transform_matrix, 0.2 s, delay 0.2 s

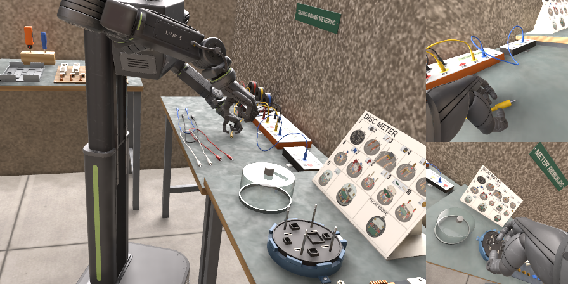R 396 -342 352, 0 0 -100, 98 17 0, 12, tips 14 22 91, 14 57 92, 5 37 62, -8 34 55, -18 33 50. L 324 395 11, 7 -53 -85, -99 -13 0, 12, tips 14 -22 91, 14 -57 92, 6 -37 62, -8 -34 56, -18 -33 50. Base. Camera 454 -1341 731, -11 91 -40, 98 16 8
right matrix: -0.174 0.985 0.005 0.396 0.985 0.174 0.000 -0.342 0.000 0.005 -1.000 0.352; gripper: 0.012; thumb: 0.014 0.022 0.091; index: 0.014 0.057 0.092; middle: 0.005 0.037 0.062; ring: -0.008 0.034 0.055; little: -0.018 0.033 0.050
left matrix: 0.106 -0.992 0.067 0.324 -0.841 -0.125 -0.527 0.395 0.531 -0.001 -0.848 0.011; gripper: 0.012; thumb: 0.014 -0.022 0.091; index: 0.014 -0.057 0.092; middle: 0.006 -0.037 0.062; ring: -0.008 -0.034 0.056; little: -0.018 -0.033 0.050
base: 0.000 0.000 0.000

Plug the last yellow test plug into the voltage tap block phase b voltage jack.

right matrix: -0.174 0.985 0.004 0.395 0.985 0.174 0.001 -0.342 0.000 0.004 -1.000 0.352; thumb: 0.014 0.021 0.091; index: 0.015 0.057 0.092; ring: -0.008 0.033 0.055
left matrix: 0.108 -0.992 0.068 0.324 -0.841 -0.128 -0.525 0.388 0.530 -0.001 -0.848 -0.002; index: 0.014 -0.057 0.091; ring: -0.008 -0.034 0.055
